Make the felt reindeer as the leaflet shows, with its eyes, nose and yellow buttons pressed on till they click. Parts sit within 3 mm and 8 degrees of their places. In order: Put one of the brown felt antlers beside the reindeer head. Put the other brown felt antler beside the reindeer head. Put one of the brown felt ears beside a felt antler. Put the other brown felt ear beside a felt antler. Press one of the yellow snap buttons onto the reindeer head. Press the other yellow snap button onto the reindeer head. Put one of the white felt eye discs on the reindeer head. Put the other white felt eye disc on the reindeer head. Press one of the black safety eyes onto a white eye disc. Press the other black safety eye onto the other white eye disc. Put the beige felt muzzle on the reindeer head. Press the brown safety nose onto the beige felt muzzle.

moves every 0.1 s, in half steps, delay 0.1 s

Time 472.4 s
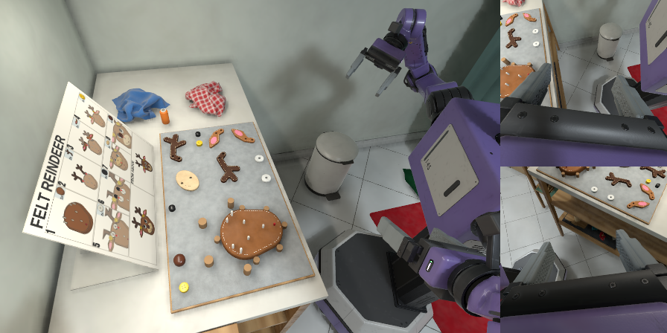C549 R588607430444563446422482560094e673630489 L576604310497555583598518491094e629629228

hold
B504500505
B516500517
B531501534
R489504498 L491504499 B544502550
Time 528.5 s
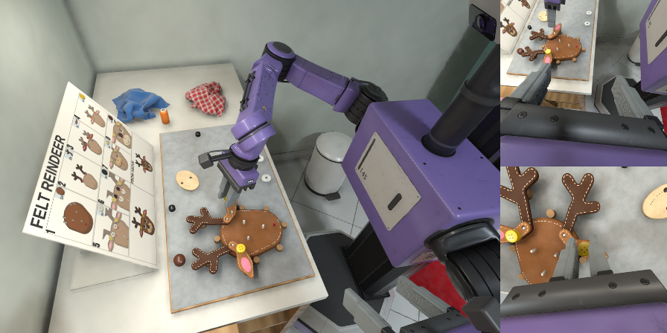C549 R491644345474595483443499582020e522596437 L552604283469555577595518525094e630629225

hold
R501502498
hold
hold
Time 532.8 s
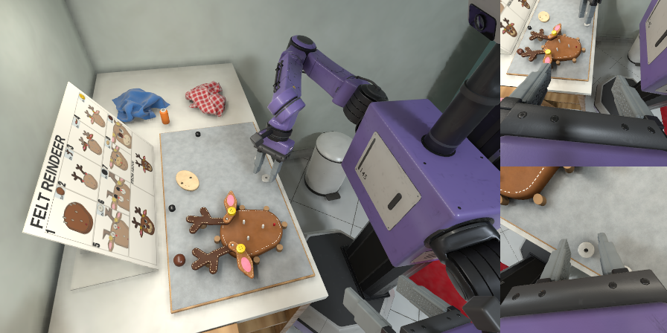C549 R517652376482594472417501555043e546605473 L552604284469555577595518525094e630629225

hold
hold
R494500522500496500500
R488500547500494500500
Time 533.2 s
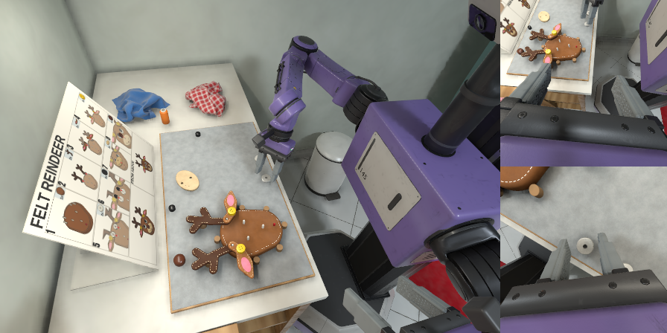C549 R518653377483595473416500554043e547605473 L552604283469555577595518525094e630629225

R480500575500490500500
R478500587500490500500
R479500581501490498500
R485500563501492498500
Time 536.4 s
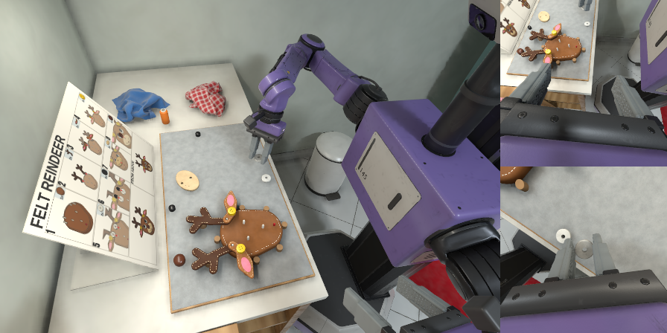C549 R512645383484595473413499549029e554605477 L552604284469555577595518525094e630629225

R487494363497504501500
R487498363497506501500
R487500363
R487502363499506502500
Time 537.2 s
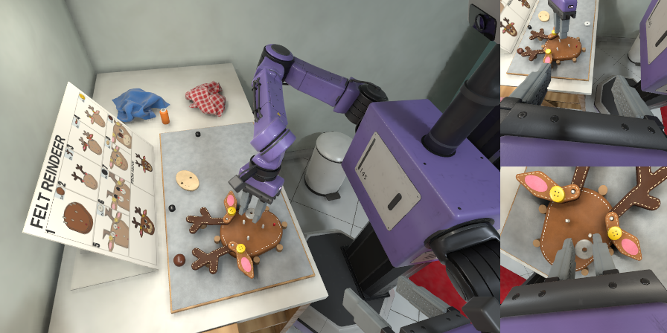C549 R506645335483595474416500554029e522596435 L552604283469555577595518525094e630629225

R493524442
R496518472
R496510491
R498504499499502502500
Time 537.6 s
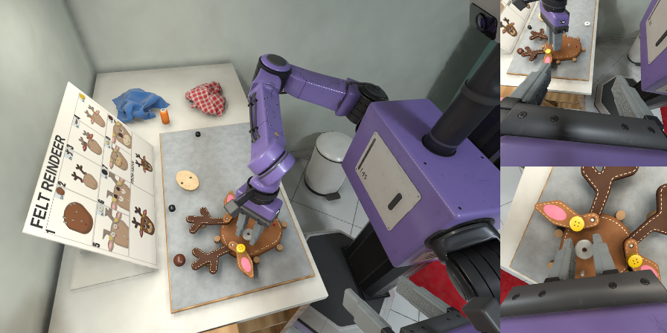C549 R505648324483595473416500555029e519597423 L552604283469555577595518525094e630629225

hold
hold
hold
R501502503
R501506503
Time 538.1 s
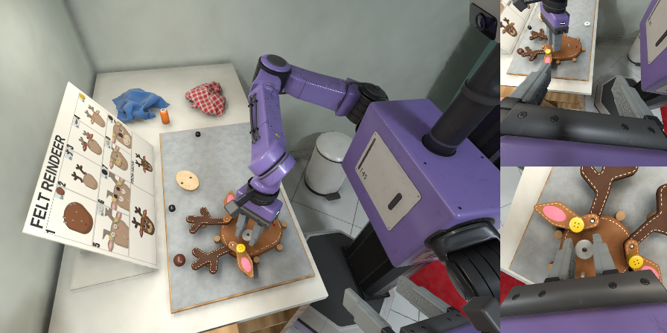C549 R504648324482595473417500555029e518598423 L552604283469555577595518525094e630629225

R502510501
R500512500
R500512500
R500510500
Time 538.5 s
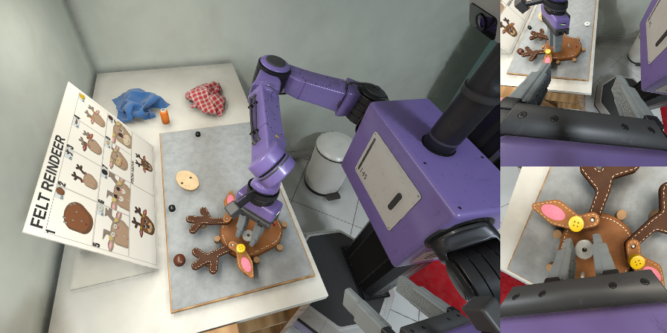C549 R505650324482595473417500555029e518598423 L552604283469555577595518525094e630629225

R500510500
R500510500
R500512500
R499510502
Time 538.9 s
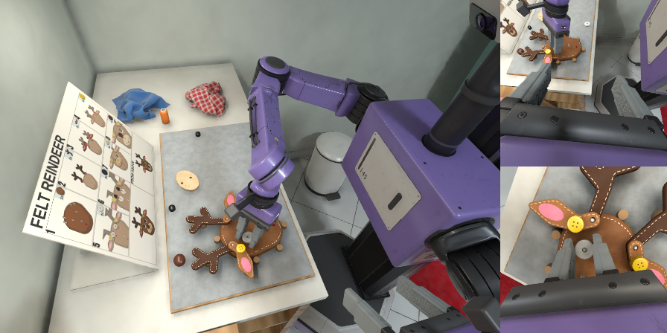C549 R505652324482595473417500555029e518599423 L552604283469555577595518525094e630629225

R499508502
hold
hold
hold
R500502500501500498510
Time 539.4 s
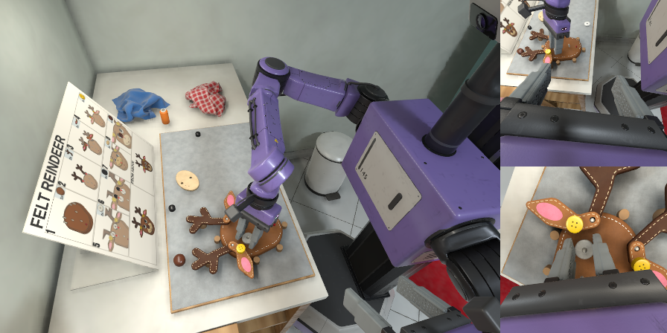C549 R504653324481595473417499555029e518600423 L552604283469555577595518525094e630629225

R500502500501500498507
hold
hold
R502488501
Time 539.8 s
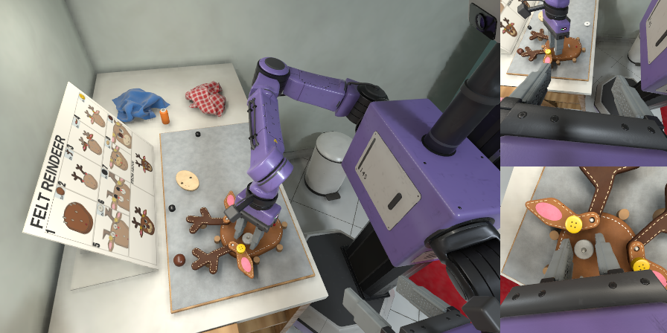C549 R504653325482595474417500555036e518600423 L552604284469555577595518525094e630629225

R502466501
R505454526500514500500
R513466571502538497503
R524486615504560493504
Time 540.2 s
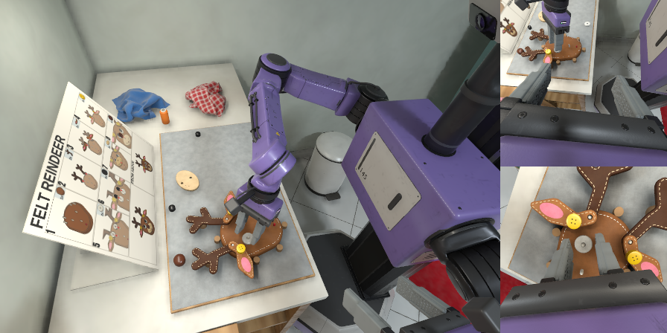C549 R505647327481595475420500560036e519597424 L552604283469555577595518525094e630629225

R528500639506574494500
R530510647505580496500
R532512648505582499500
R532516644503578502503
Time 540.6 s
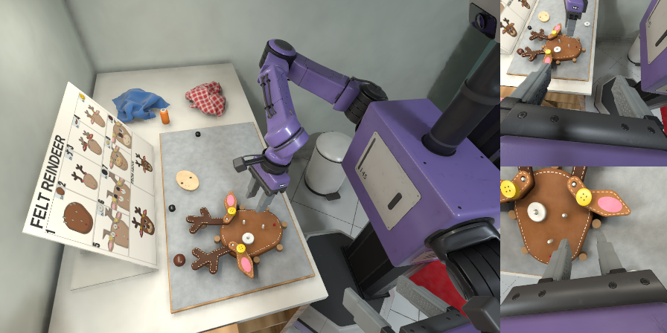C549 R511648352475596486454501589040e524595441 L552604284469555577595518525094e630629225

R530518635502574504500
R525524613501562503500
R519526584501548503500
R511524551501530503500
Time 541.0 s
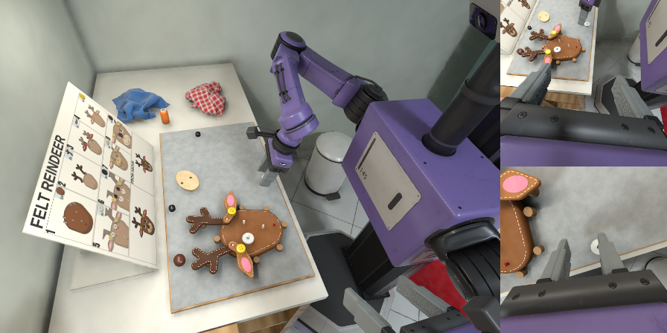C549 R516651374470595498496501600043e533596458 L552604284469555577595518525094e630629225

R506514525
hold
hold
hold
R500514500503500499500
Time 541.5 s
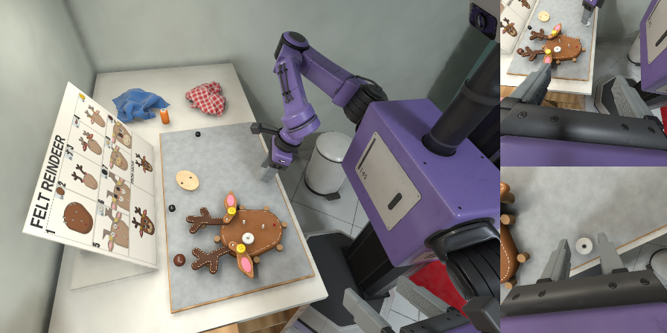C549 R517653379469595501505500600043e537598462 L552604283469555577595518525094e630629225

R501524498503500499496
R501528498
R501522498
R500512500
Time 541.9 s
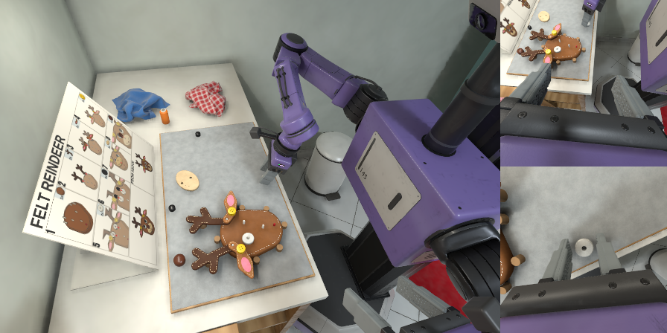C549 R517657379469595502505499600039e535599461 L552604283469555577595518525094e630629225

R500506500
Re498510499
R500500500500500500496
hold
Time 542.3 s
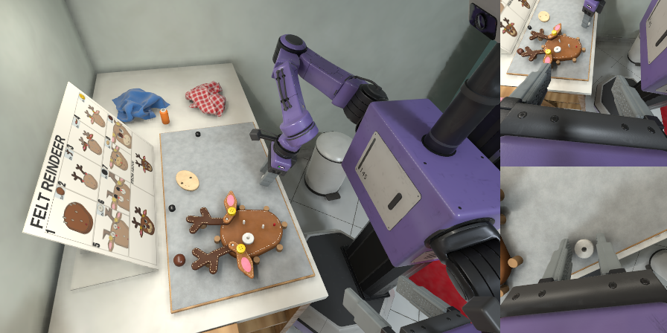C549 R518658379469595502505499600039e535600461 L552604283469555577595518525094e630629225

R500500500500500500496
hold
R500500500500502500496
hold
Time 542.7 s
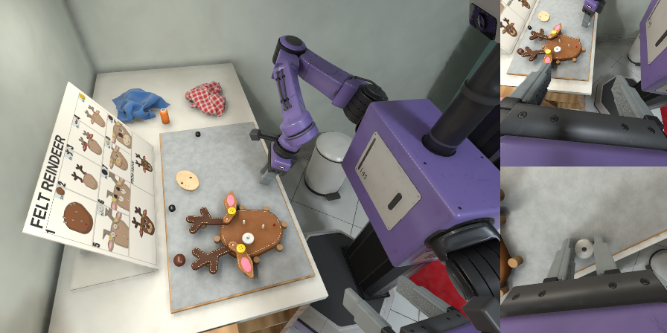C549 R517658379469595502505499600029e535600461 L552604283469555577595518525094e630629225

R500500500500500500496
hold
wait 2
R499480497500500500490
R496458491500502500500
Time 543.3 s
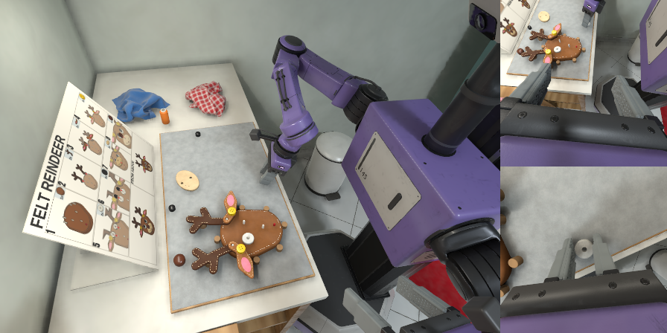C549 R517658379469595502505499600029e535600461 L552604283469555577595518525094e630629225

R486438468500506500500
R477434442500512500500
R468446413500516500500
R461466395500520500500
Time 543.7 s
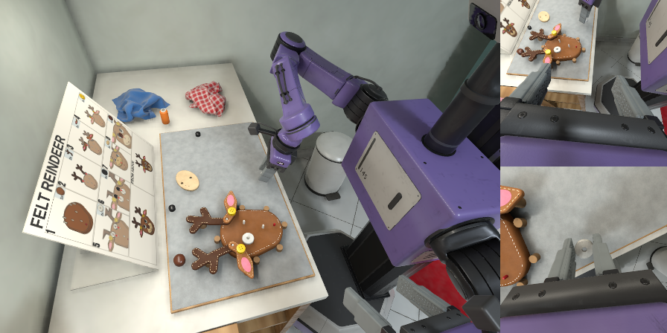C549 R515649374469595503509499600029e532595456 L552604284469555577595518525094e630629225

R456484384500520500500
R455496381499522502500
R458506388499520502500
R462512400499518502500
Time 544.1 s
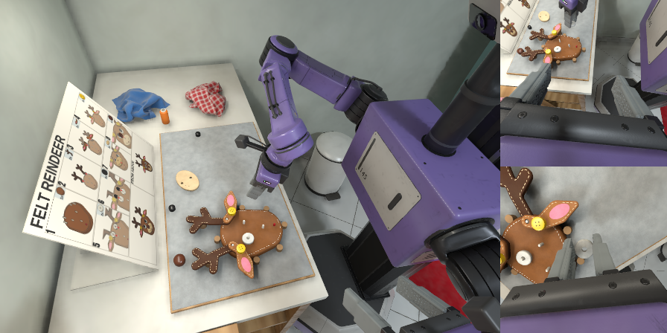C549 R507644354471595508522498598029e523590433 L552604283469555577595518525094e630629225

R472520427499514502500
R480524453
R490518478496504502500
R495510492
